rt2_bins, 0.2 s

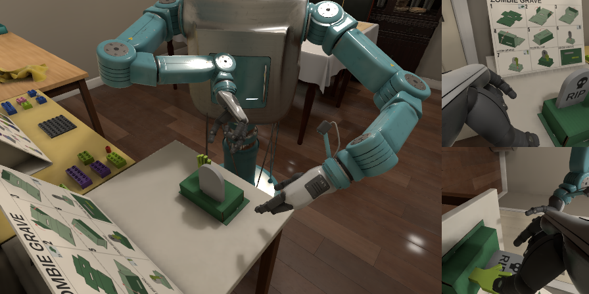R 423 0 891, 65 -32 -69, 45 89 1, 40, tips 15 9 124, 15 85 126, 7 44 74. L 576 137 877, -31 -59 -74, -89 46 0, 44, tips 15 -6 124, 15 -87 125, 6 -44 74. Base. Camera 981 115 1337, -76 -16 -62, -20 98 -1

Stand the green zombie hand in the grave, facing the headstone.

0 121 142 153 137 146 128 101 128 123 128 128 132 128 128 128 128 128 128 128 128 128 128 137 128 128 128 128 128 128 128 128 128 128 128 128
